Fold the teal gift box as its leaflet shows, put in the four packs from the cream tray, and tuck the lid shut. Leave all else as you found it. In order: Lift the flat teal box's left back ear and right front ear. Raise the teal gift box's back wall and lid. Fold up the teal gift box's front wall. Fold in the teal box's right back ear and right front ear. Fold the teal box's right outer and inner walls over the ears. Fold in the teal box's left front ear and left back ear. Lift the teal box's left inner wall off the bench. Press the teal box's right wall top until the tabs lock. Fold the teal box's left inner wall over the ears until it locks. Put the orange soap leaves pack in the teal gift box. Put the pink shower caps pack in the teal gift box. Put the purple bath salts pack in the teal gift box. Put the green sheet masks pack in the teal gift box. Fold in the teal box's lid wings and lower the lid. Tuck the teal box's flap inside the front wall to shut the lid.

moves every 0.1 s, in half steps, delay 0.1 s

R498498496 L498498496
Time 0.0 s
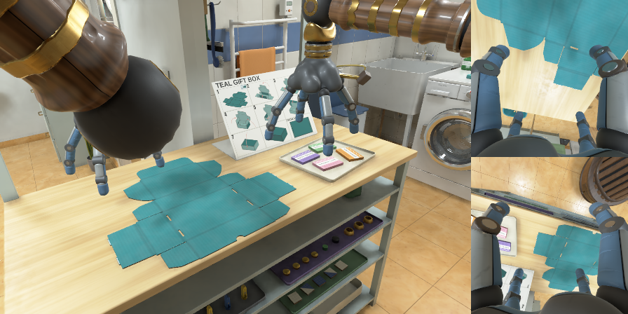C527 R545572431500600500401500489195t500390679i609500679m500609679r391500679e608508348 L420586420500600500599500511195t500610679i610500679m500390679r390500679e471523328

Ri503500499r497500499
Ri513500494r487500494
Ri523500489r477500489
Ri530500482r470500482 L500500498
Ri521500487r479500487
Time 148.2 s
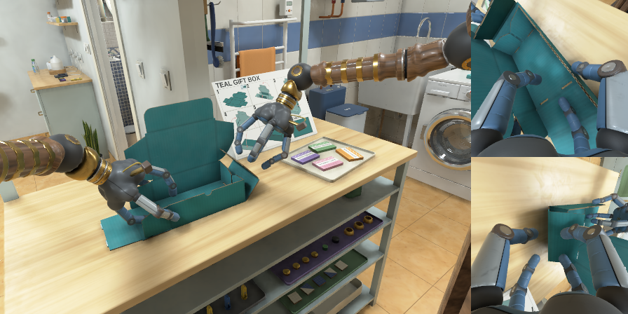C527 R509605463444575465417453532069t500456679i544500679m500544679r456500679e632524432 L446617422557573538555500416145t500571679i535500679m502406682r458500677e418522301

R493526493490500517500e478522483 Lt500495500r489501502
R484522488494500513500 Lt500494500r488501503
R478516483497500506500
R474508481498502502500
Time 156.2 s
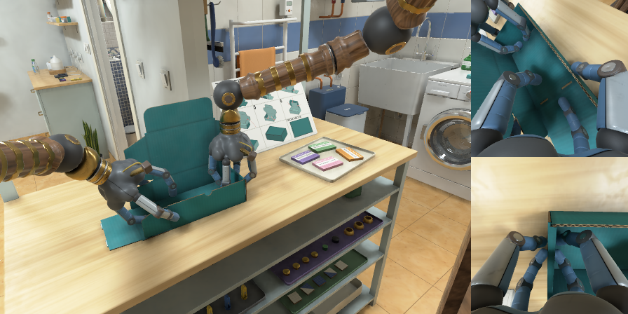C527 R492624452500600499403500522021t500480676i526500676m501521675r482500675e590516448 L446617421557573538555500416145t500570679i535500679m502406682r457499679e417522301

Rm499499500
Rt500501500i499500500r501500500
hold
Rt500498501i501500501m499501501r498500501
Rt500490502i506500502m499508502r490500502
Rt500484503i511500503m499514503r482500503
Rt500485501i510500502m500514502r483500502
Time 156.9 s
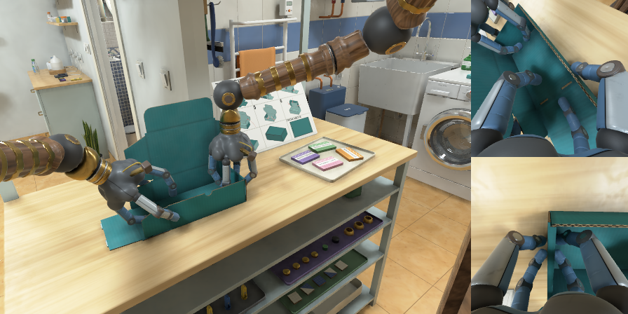C527 R492624453500600499403500522036t500471678i529500677m500527677r474500678e590516448 L446617421557573537555500416145t500570679i535500679m502405681r457499679e417522301

Ri509500502m500513502
Rt500497500i508500502m500510502
Rm500509502
Ri506500501
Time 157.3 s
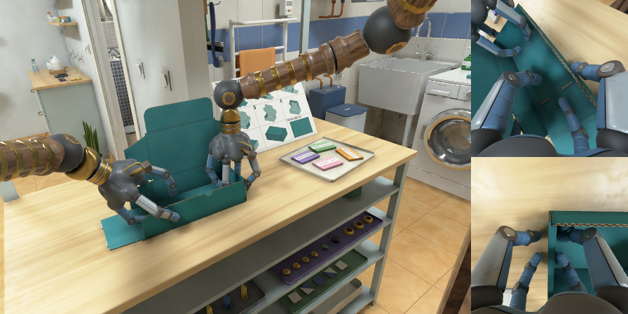C527 R492624453500600499403500523054t500463679i536500678m500536678r463500679e590516448 L446617421557573537555500416145t500570679i535500679m502405681r457499679e417522301

Ri505500501
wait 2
R500500498
R500496498i503499502
R502494498m500503502
R502494498i498500500m500499501
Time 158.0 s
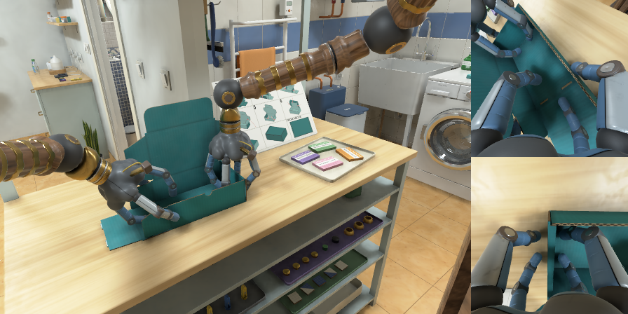C527 R492623452500600499403500522060t500463679i542499680m500542680r463500679e590516448 L446617421557573537555500416145t500570679i535500679m502405681r457499679e417522301

R502494500i496500499m500496499
Rm500496499
Rm500497499
hold
hold
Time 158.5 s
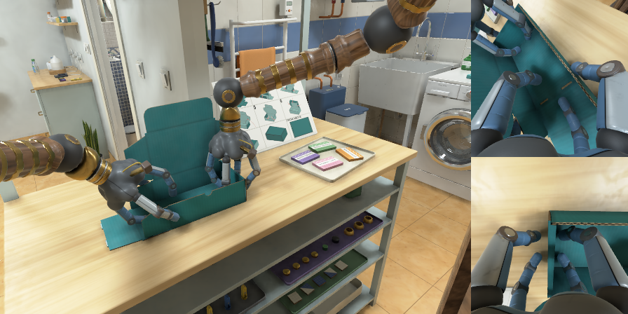C527 R492622453500600499403500522056t500463679i538500679m500538679r463500679e590516448 L446617421557573538555500416145t500570679i535500679m502405681r457499679e417522301

R502476498
R502454498e504480516
R500446500e502476520
R502450500e502480516
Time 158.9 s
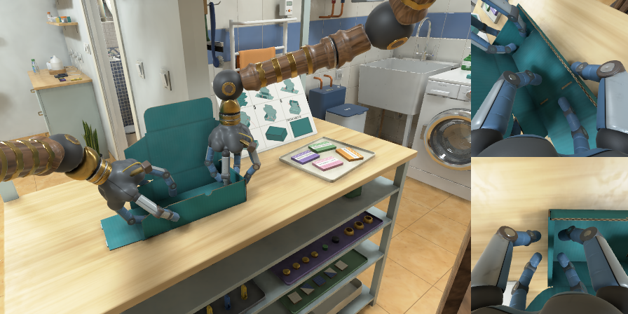C527 R492615452500600500403500522055t500463679i538500679m500538679r463500679e592513451 L446617421557573538555500416145t500570679i535500679m502405681r457499679e417521301

R502450500
R500452500
R500470498
hold
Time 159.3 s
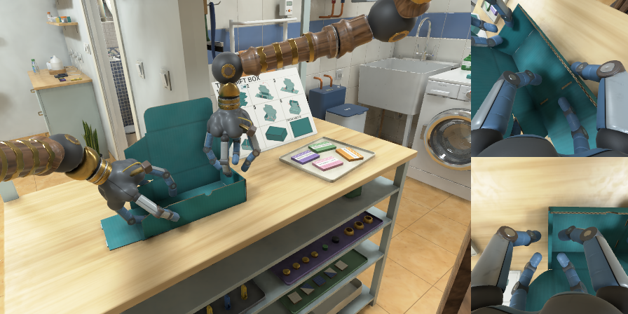C527 R492606453500600500403500523055t500463679i538500679m500538679r463500679e594510453 L446617421557573538555500416145t500570679i535500679m502405681r457499679e417521301

hold
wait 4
R500498498
hold
hold
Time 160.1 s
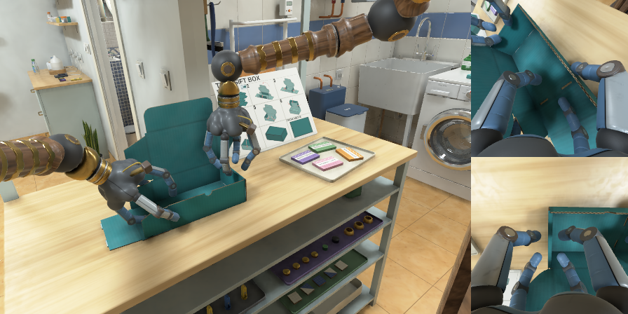C527 R492605452500600499403500522055t500463679i538500679m500538679r463500679e593510453 L446617421557573538555500416145t500570679i535500679m502405681r457499679e417521301

hold
R500492500495500509500t500505500i494500500m500495500r505500500
R498484498490500517500
R498482498489500522500t500505500i494500500m500495500
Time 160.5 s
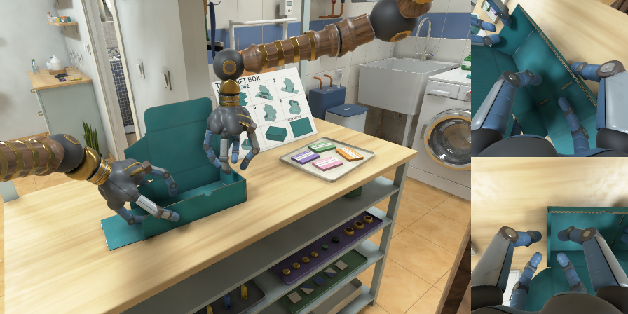C527 R491604452494600496403495523048t500467679i534500679m500534679r466500679e598511453 L446617421557573538555500416145t500570679i535500679m502405681r457499679e417521301

R498484496487500522500t500505500i494500499m500494500r505500500
R498488496488500518500t500505500i494500499m500494500r505500500
R498490498490500515500t500505500i494500500m500494500r505500500e525506493
R500494496t500505500i495500500m500494500r505500500
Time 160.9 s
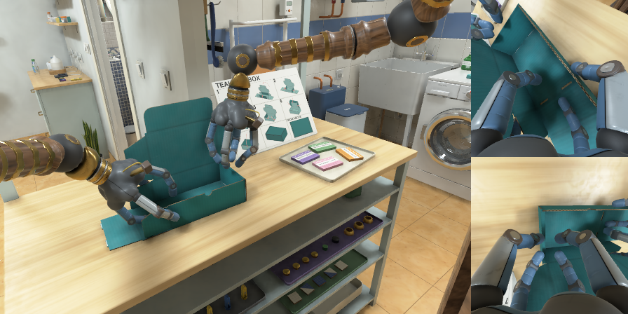C527 R490601451480597487404483523035t500473679i527500679m500528679r471500679e606513450 L446617421557573538555500416145t500570679i535500679m502405681r457499679e417521301

R502500498497500504500t500505500i495500500m500494500r505500500
Rt500505500i495500500m500494500r505500500
R500502500t500505500i495500500m500494500r505500500
R500504498t500505500i495500500m500494500r505500500
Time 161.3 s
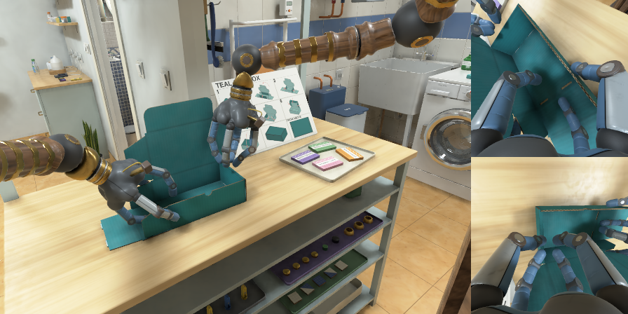C527 R490601451478597486405482524024t500479679i522500679m500522680r476500679e607513450 L446617421557573538555500416145t500570679i535500679m502405681r457499679e417521301

Rt500505500i494500500m500493499r505500500
R502502498t500505500i494500500m500493499r506500500
R502502500t500505500i494500500m500494500r506500500
R502504500t500505500i494500500m500495500r506500500
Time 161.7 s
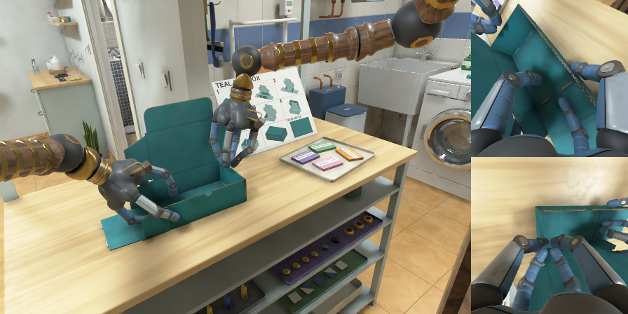C527 R490602451478597486405482524008t500486679i515500680m500513679r483500679e607514449 L446617421557573538555500416145t500570679i535500679m502405681r457499679e417521301

Rt500505500i494500500m500494500r506500500
R500502498t500506499i493500499m500493499r506500499
R500504498t500506499i493500498m500494499r507500499
R502506498t500504498i493500496m500494497r506500497
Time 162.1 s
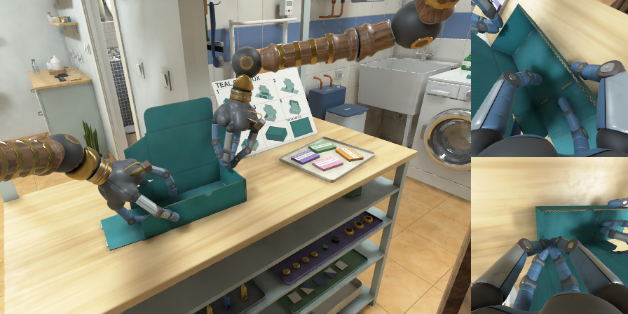C527 R490603451478597486405482524002t500489680i512500681m500511681r487500681e607514449 L446617421557573538555500416145t500570679i535500679m502405681r457499679e417521301

R502506500t500506497i490500495m500491495r509500496
R502508500t500507496i489500495m500490495r509500495
R500510498
R502514498i490500495
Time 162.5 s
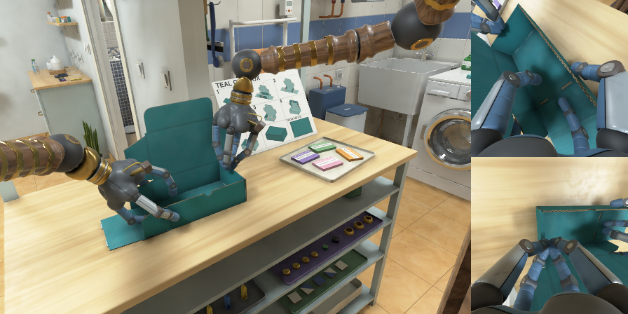C527 R490604451478597486405482524001t500490680i511500681m500510681r489500680e607515449 L446617421557573538555500416145t500570679i535500679m502405681r457499679e417521301

R502518496t500510495i485500491m500485492r513500493
R500524496t500518489i472500482m500473482r525500484
R500528496t500525483i462500471m500462471r535499474
R497534494
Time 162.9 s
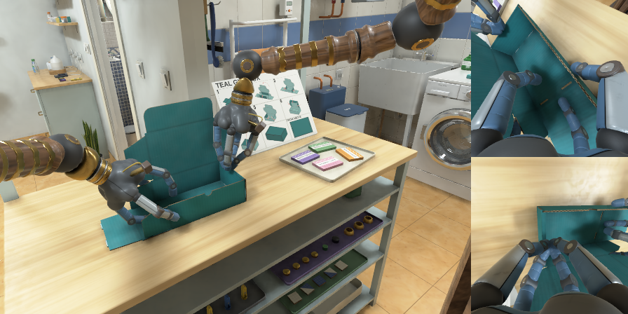C527 R490604452478597486405482524000t500492679i511501681m501510681r490502679e607515449 L446617421557573538555500416145t500569679i535500679m501405681r457499679e418521301

R497538494i462499472
R497540494
R497542492r533498476
R497542492
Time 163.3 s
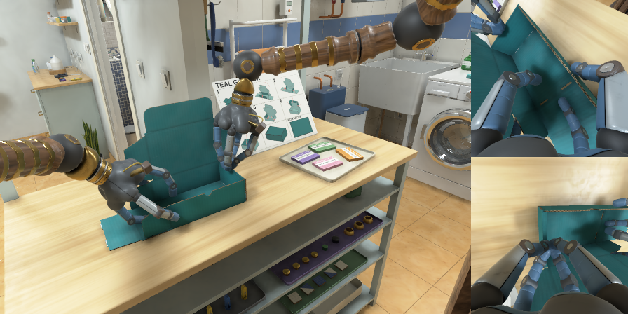C527 R491605452478597486405482524000t500493678i510501681m501510681r491502678e606515448 L446617421557573538555500416145t500569679i535500679m501405681r457498679e418521302

hold
R497542492
Rt500522485
R497540492i463499472m499463472r532497477
R497530492t500510491i477499483m499476481r520497485
R497518490t500489499i503499494m499506497r493497498
R495506491502500498500t500473503i521499499m499521500r475498503
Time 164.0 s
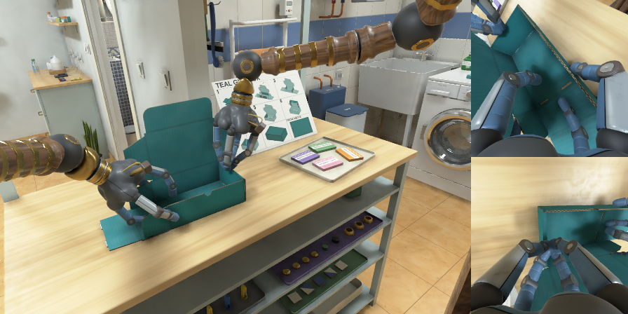C527 R490605452478597486405482524000t500493677i511501680m501510680r491502677e606515448 L445617421557573538555500416145t500569679i535500679m501405681r457499679e418522302

R495488489503500494500t500478503i523499501m499521502r478498503e483486512
R490470487507500489500t500479503i519500502m500519501r476500504 Lt500500499r497502500
R486464486510500485500t500488501r488500501 Lr495502499
R491474491509500489500t500495500r496500500 Lt500498499r493502499
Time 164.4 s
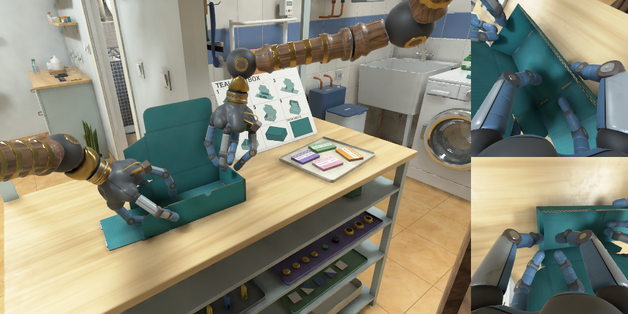C527 R488602451483598489404486523042t500469679i531500679m500530680r468500679e603513451 L445617421557573538555500416145t500571679i535500679m501406681r457500679e417521301

R498490496t500500501r501500500 Lt500496500r490501501
Rt500502500 Lt500493500r488501503
Lt500491501r489500503
hold
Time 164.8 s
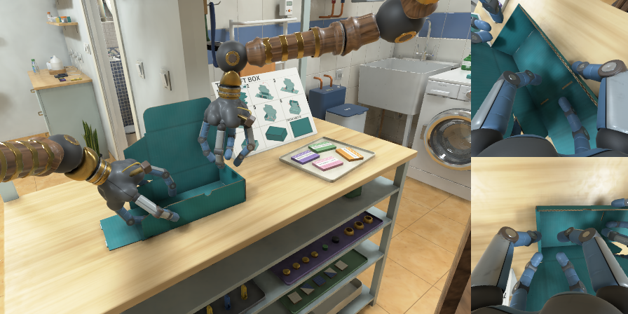C527 R487599450488599493403490523051t500465679i535500679m500535679r465500679e599511453 L445617422557573538555501416145t500571679i535500679m501406682r458501677e417522301

hold
R500502498 Lt500499499r497500502
Lt500499498r498501502
R502502500 Lt500498498
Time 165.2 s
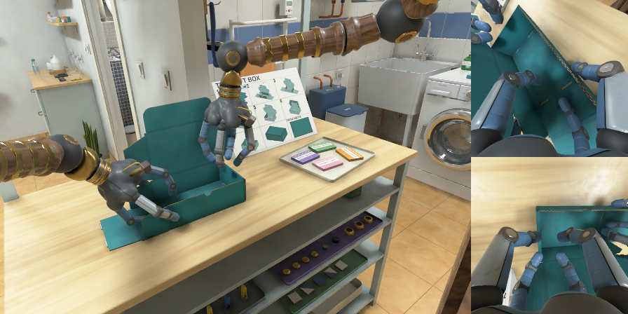C527 R487599450488599493403490523050t500465679i535500679m500535679r465500679e599511453 L445617421558573538555500416145t500570679i535500679m501405681r458500678e418522301

Lt500496498r495501502
Lt500494499r492500503
Lt500492500r489500503
Lt500510501m500502502r506499501
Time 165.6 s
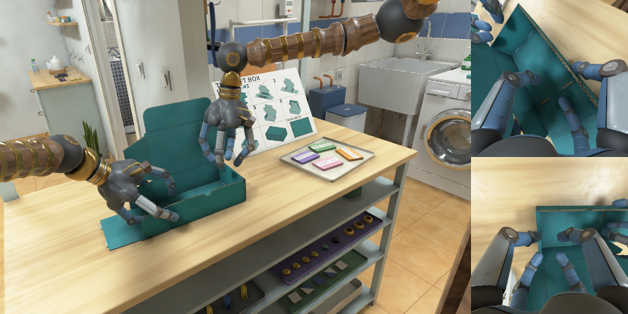C527 R487600450488599493403490523050t500465679i535500679m500535679r465500679e599511453 L445617421557573538555501416145t500571678i535500679m501406682r458500679e418522300

Lt500508502m500505503r506499501
Lt500510501m500505503
Lt500507501r506500501
Lt500506501m500500501r506500501
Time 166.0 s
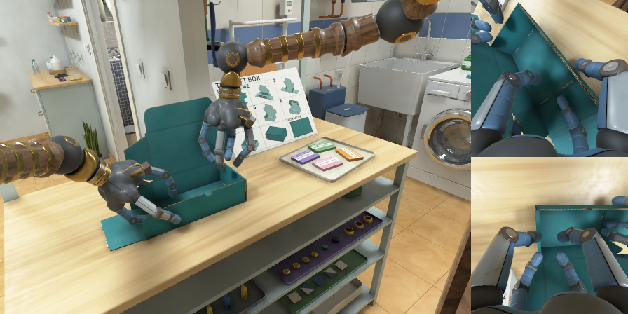C527 R487600450488599493403490523050t500465679i535500679m500535679r465500679e599511453 L445618422558572538555500416153t500580679i535500679m502407684r464500680e418522301

R504498498 Lt500505501m499495500r507500499
Lt500505501m499489498r506500498
Lt500506501m499486496r502500498
Lt500506500m500488496
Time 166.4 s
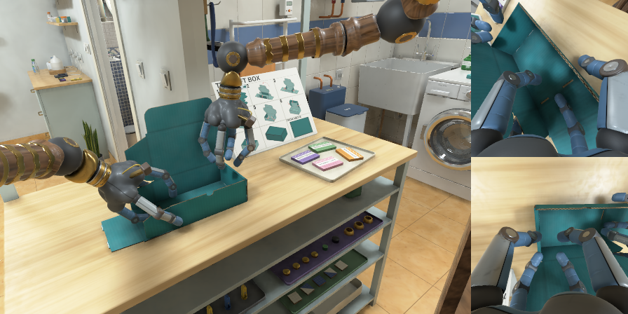C527 R488600450488599493403490523050t500465679i535500679m500535679r465500679e599511453 L446618421558572538555500416165t500588681i535500679m501403684r471500680e418522300

Lt500506500m500492497r499500500
Lt500506500
Lt500505500m499498499
Lt500505500
